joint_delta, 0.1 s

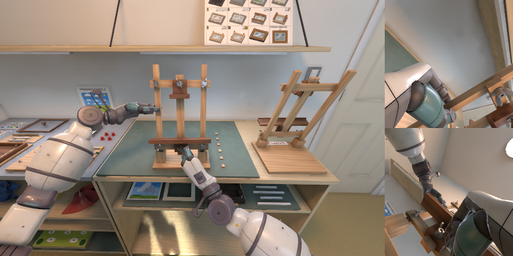R joints 55 33 -52 109 -103 -30 103, 753 25 969, 97 25 -2, -10 46 88, 0, tips 30 54 100, 26 61 154, 9 55 93. L joints 70 33 -16 90 92 -54 61, 869 160 1123, 0 -100 0, -96 0 26, 1, tips 22 -44 153, 24 -74 155, 9 -56 78. Torso joints 416. Base. Head 0 30. Camera 234 0 1393, 87 0 -50, 0 -100 0

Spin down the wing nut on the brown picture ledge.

R498491490491488491501500t501501500i499501500m500500500 L500500500499501499499499t502477492i504523492m500500500 B500500500
